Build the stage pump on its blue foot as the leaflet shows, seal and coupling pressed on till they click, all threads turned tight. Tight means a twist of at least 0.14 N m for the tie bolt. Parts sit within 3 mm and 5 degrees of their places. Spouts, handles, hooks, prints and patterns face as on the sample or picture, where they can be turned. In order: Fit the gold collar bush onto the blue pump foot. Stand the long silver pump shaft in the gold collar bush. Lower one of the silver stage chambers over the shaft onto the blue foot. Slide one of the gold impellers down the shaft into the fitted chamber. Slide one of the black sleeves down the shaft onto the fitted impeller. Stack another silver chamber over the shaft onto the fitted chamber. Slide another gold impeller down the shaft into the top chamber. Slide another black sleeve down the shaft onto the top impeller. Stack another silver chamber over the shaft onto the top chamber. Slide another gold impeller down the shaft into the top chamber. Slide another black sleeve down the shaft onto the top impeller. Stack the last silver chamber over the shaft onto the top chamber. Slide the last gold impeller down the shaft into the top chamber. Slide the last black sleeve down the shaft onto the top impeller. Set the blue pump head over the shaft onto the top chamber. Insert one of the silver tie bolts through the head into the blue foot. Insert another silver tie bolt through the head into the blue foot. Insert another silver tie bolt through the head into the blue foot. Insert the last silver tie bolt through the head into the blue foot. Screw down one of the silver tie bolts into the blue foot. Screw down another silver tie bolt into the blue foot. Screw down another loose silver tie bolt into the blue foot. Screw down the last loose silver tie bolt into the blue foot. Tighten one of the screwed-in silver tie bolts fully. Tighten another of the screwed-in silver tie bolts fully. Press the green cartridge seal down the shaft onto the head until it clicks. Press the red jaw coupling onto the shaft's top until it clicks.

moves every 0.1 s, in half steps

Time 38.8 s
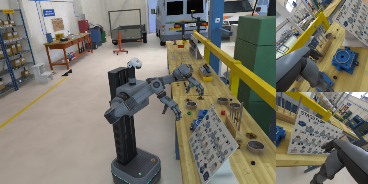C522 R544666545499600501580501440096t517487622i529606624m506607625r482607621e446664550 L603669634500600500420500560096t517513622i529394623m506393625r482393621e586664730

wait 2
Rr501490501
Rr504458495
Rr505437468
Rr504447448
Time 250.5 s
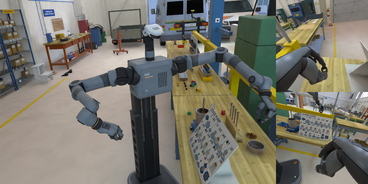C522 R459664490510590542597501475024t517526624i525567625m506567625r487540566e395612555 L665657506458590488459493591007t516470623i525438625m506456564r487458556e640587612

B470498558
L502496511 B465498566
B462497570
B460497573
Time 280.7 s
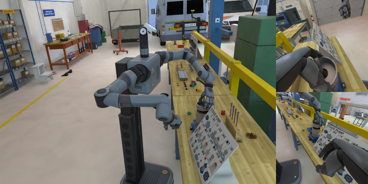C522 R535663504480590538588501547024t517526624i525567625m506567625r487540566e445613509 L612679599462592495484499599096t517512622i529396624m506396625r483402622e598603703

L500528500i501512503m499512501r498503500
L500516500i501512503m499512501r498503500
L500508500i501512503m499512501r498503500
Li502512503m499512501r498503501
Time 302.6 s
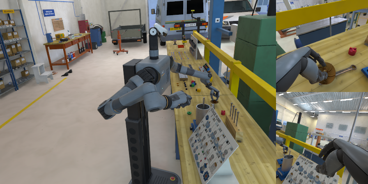C522 R547616482535574557585449514024t517526624i525567625m506567625r487540566e448627502 L670717701485590459402493519007t517470623i525438625m506455563r486457556e576633706

B459500500
B455500501
B461500501
B476500501
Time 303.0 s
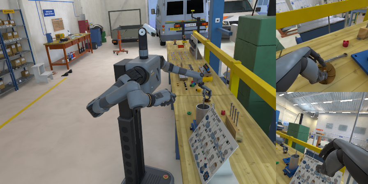C522 R528615490536574556584448514024t517526624i525567625m506567625r487540566e432627509 L651716709486590459402494519007t517470624i525438625m506455563r486457556e560633713

hold
hold
hold
hold
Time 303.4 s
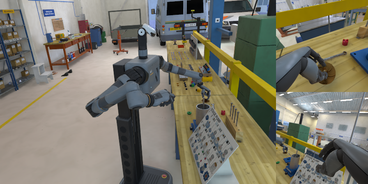C522 R530616489535574557585449514024t517526624i525567625m506567625r487540566e430627510 L652717709485590459402493519007t517470623i525438625m506455563r486457556e558633714

hold
hold
hold
hold
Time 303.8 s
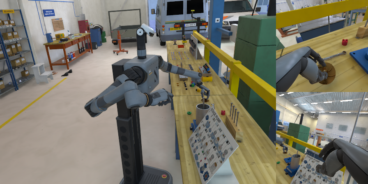C522 R527615491536574557584448514024t517526624i525567625m506567625r487540566e430627510 L650716709486590459402493519007t517470623i525438625m506455563r486457556e558633714

L502496490500502500500
L495486478500506500500
L490470460500512500500
L487458440500516500500
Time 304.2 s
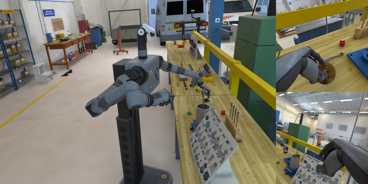C522 R528616490536574557584448514024t517526624i525567625m506567625r487540566e430627510 L650714705484590460403493523007t517470623i525438625m506455563r486457556e556631716

L487450420500520500500
L484446411500524500500
L482444407500526500500e501460514
L480442409500526502500e508462510
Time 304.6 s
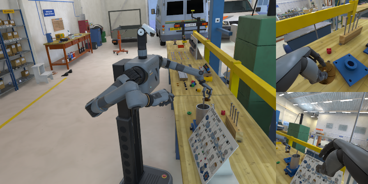C522 R528616490536574557584448514024t517526624i525567625m506567625r487540566e430627510 L646703686478590464408493539007t517470623i525438625m506455563r486457556e554623720

L480442411498524502500e508462508
L480442409498524500500
L480444409498524500500
L480444409498524500500
